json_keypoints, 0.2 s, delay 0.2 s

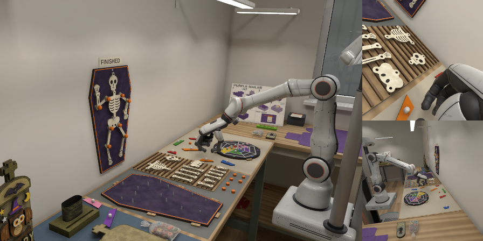R 582 66 37, -1 0 -100, 89 46 -1, 7, tips 25 46 154, 25 88 156, 9 62 105, -14 58 93, -31 56 84. Base. Camera -105 1407 641, 52 -81 -28, -83 -56 5
{"arm": {"points": [583.5, 66.8, 157.2, 570.2, 59.9, 37.4, 594.6, 72.5, 37.1], "thumb": [24.8, 45.9, 154.2], "index": [25.2, 87.7, 156.2], "middle": [8.8, 61.7, 104.8], "ring": [-13.9, 57.5, 93.4], "little": [-30.5, 56.0, 83.8]}, "base": [0.0, 0.0, 0.000]}

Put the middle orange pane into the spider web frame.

{"arm": {"points": [589.5, 78.2, 152.5, 576.8, 72.2, 32.5, 600.8, 85.6, 32.4], "thumb": [24.8, 45.7, 154.2], "index": [25.2, 87.2, 155.8], "middle": [8.7, 61.9, 105.2], "little": [-30.7, 55.7, 84.2]}, "base": [0.0, -0.1, 0.000]}
